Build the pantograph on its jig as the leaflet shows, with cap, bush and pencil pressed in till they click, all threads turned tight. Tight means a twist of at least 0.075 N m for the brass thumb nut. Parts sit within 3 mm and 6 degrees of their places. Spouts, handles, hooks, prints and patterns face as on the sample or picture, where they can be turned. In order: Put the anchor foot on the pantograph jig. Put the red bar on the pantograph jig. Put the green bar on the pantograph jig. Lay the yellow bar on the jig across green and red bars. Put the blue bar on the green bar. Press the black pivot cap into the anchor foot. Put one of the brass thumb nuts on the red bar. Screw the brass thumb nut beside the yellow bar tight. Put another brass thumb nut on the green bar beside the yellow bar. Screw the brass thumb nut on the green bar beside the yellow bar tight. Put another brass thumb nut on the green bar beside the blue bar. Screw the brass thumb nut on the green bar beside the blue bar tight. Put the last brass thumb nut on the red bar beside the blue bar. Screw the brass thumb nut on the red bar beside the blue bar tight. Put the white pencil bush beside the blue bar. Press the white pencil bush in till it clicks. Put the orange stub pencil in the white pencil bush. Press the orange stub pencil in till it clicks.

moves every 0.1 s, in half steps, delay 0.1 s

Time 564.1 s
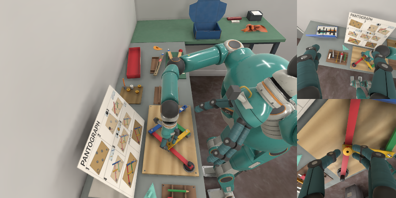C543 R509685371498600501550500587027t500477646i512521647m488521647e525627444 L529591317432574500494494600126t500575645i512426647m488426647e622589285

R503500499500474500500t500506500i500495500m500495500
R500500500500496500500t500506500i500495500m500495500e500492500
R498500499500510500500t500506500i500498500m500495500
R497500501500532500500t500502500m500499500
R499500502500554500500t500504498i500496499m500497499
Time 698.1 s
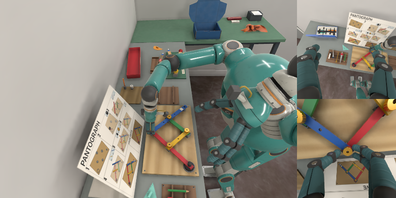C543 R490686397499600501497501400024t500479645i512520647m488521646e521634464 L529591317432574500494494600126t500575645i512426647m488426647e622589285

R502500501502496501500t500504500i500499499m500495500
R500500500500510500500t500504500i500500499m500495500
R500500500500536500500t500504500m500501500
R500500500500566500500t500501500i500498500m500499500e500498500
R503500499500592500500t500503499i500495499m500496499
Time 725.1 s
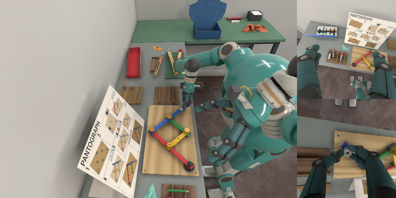C543 R539685437488598486512487402009t500486645i512511646m488514645e540665509 L529591317432574500494494600126t500575645i512426647m488426647e622589285

R494502494517498482500e469458485
R493502493515500481500e471456486
R494502494513500484500e478462490
R497502498e489474498
R500502500501500498500e497486505
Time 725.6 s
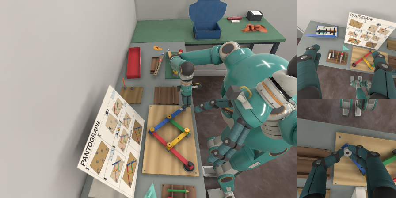C543 R538686436503600499512499401009t500486645i512511646m488514645e534655507 L529591317432574500494494600126t500575645i512426647m488426647e622589285

Re501494506
R500502500
R500502500
hold
hold
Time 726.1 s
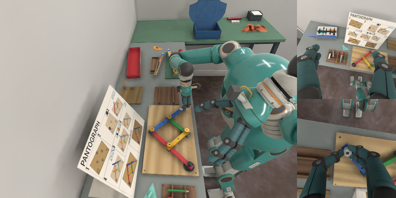C543 R538686437503600499511499401010t500486645i512512646m488514646e534654507 L529591317432574500494494600126t500575645i512426647m488426647e622589285

Rt500507497i500495498m500495498
Rt500499500i500499500m500499500
Rt500498500i500501500m500501500
Rt500498500i500503500m500503500
Rt500497500i500504500m500504500
Rt500495500i500507500m500506500
Rt500495500i500507500
Ri500505500m500502500
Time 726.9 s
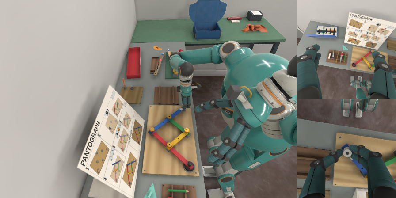C543 R538686437503600499511499401020t500481645i512517646m488519646e534654507 L529591317432574500494494600126t500575645i512426647m488426647e622589285

Rm500501501
hold
hold
hold
R500488500e494486501
R500476500e489472502
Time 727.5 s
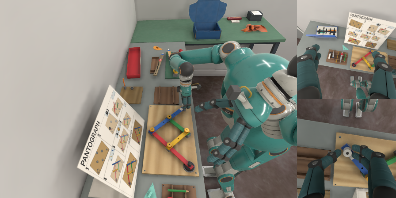C543 R538685437503600499511499401025t500478645i512521646m488521647e533653507 L529591317432574500494494600126t500575645i512426647m488426647e622589285

R500474500e489466502
R501478498e492468502
R501486491e490474493
R502496482e487480487
R502500475e487484480
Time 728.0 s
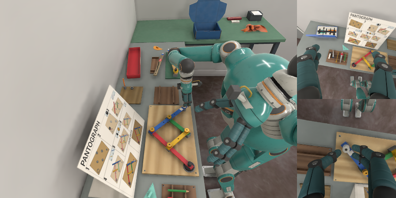C543 R538681435503600499511499401025t500478645i512521646m488521647e530646506 L529591317432574500494494600126t500575645i512426647m488426647e622589285

R502500475e487484480
R502504482e492486487
R501506491e495488497
R499506497e498486503
R500512500e500488507
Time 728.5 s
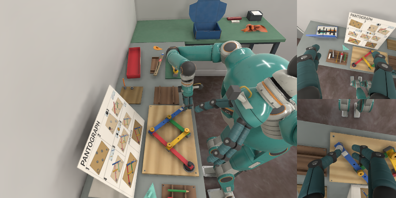C543 R539682431503600499511499401025t500478645i512521646m488521647e528642503 L529591317432574500494494600126t500575645i512426647m488426647e622589285

R500512500e501488506
R500512500e501490506
R503516499t500499501e501492506
R501518498e501494506
R501520498e503502507
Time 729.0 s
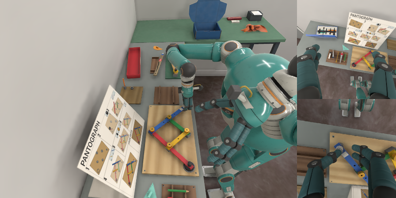C543 R538683431502600500511500401025t500479644i512521646m488521647e528637504 L529591317432574500494494600126t500575645i512426647m488426647e622589285

R501522498
Rt500498503
hold
Rt500497503
R501520498
Rt500496503
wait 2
R501524498
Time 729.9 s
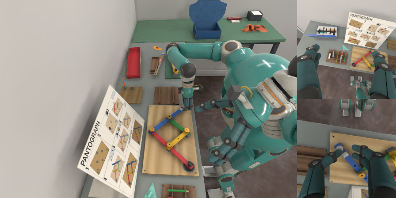C543 R538683431501600501511501401024t500479645i512521646m488521647e528637504 L530591317432574500494494600126t500575645i512426647m488426647e622589285

R501526498t500495503
R501528498
hold
hold
Rt500494504
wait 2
R500520500
R500512500t500494503
R502504501
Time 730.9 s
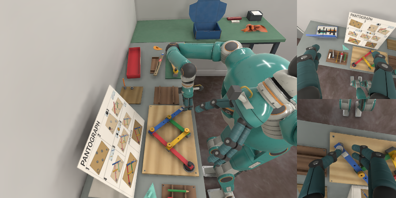C543 R538683431502600501511501401025t500478646i512521646m488521647e527636503 L529591317432574500494494600126t500575645i512426647m488426647e622589285

R501498503t500494502
R501494503
R501490503
R500492507t500503498
R499498516t500504497
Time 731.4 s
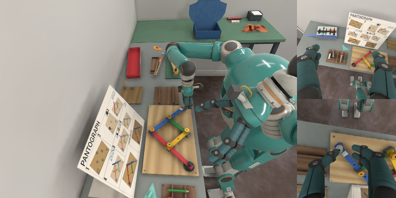C543 R539681431503600499511499401030t500474648i512521646m488521647e528636505 L529591317432574500494494600126t500575645i512426647m488426647e622589285

R496502524t500504498
R497502527t500502499
R498506518
R500512507
R499518502
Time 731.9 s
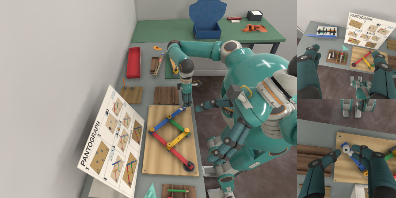C543 R538682436503600499511498401026t500478646i512521646m488521647e531636511 L529591317432574500494494600126t500575645i512426647m488426647e622589285

R499520502
R500518500
R500512500
R500506500
hold
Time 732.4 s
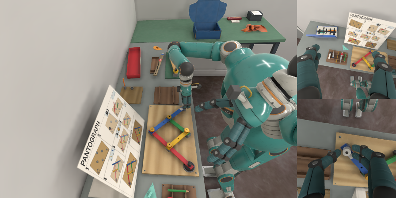C543 R538686437503600499511499401026t500478646i512521646m488521647e532638511 L529591317432574500494494600126t500575645i512426647m488426647e622589285

hold
Rt500505500i500496501m500495500
hold
Rt500505500i500495500m500495500
Rt500505500i500494500m500495500
Rt500505500i500494500m500495500
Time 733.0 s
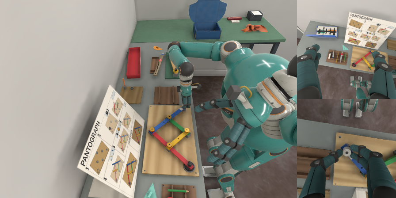C543 R538686437503600499511499401015t500483646i512516647m488516647e532638511 L529591317432574500494494600126t500575645i512426647m488426647e622589285

Rt500505500i500495500m500495500
Rt500500499i500494500m500500499
Rt500505498i500497498m500496498
Rt500511496i500493497m500492497
Rt500513495i500493496m500491497
Rm500491497
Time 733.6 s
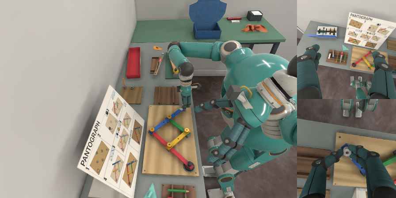C543 R538686437503600499511499401009t500486645i512512647m488514647e532638511 L529591317432574500494494600126t500575645i512426647m488426647e622589285

Ri500492497
hold
hold
R500498500
R500496500
R500496500
R500496500
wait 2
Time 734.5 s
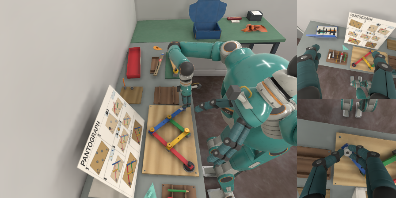C543 R538685436503600499511498401009t500486645i512512647m488514647e531638511 L529591317432574500494494600126t500575645i512426647m488426647e622589285

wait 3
R500502500
R500504500
R500504500
Rt500508497i500494498m500493498
R500502500t500503499i500498499m500498499
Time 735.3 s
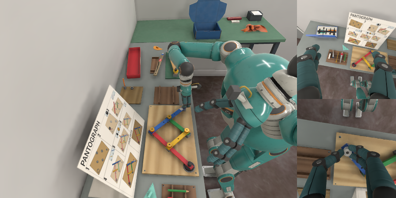C543 R538686437503600499511499401010t500486645i512512647m488514647e532638511 L529591317432574500494494600126t500575645i512426647m488426647e622589285

Rt500499500i500501500m500501500
Rt500498500i500502500m500502500
Rt500497500i500503500m500503500
Rt500496500i500504500m500504500
Rt500494500i500507500m500506500
Rm500504500
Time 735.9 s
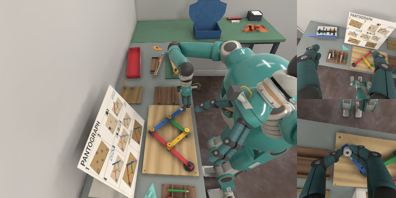C543 R538686437503600499511499401018t500482646i512516647m488518647e532638511 L529591317432574500494494600126t500575645i512426647m488426647e622589285

Rm500502500
Ri500501500
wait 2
R500494500
R500488500
R500476500
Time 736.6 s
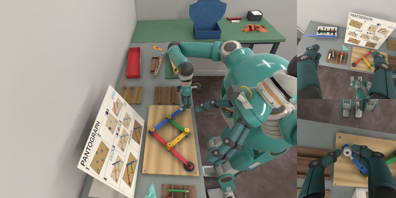C543 R538685437503600499511498401026t500478646i512521647m488521647e531637511 L529591317432574500494494600126t500575645i512426647m488426647e622589285

R500468500
R500472500
R500482500
hold
hold
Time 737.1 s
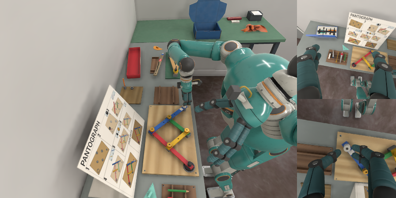C543 R538679436503600499511498401026t500478646i512521647m488521647e531634511 L529591317432574500494494600126t500575645i512426647m488426647e622589285

hold
B503498500
B510491501
B518484503
B522481503
